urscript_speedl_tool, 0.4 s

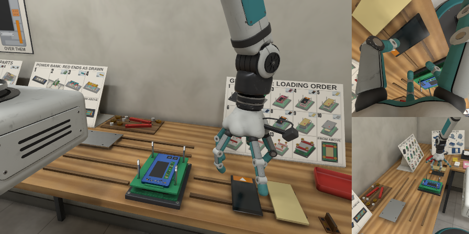R 171 268 443, -1 100 0, -97 -1 22, 82, tips 0 -49 147, 113 -37 129, 28 40 146, -29 40 146, -113 -37 129. Base. Camera 361, 1 32 95, 100 -4 0

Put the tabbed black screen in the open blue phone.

speedl(in_tool([-0.001, -0.053, 0.116, 0.00, 0.00, 0.00]), a=5)
rq_move(121)
set_thumb([0.000, 0.000, 0.000])
set_index([0.000, 0.000, 0.000])
set_middle([0.000, 0.000, 0.000])
set_ring([0.000, 0.000, 0.000])
set_little([0.000, 0.000, 0.000])
set_base([0.000, 0.000, 0.000])
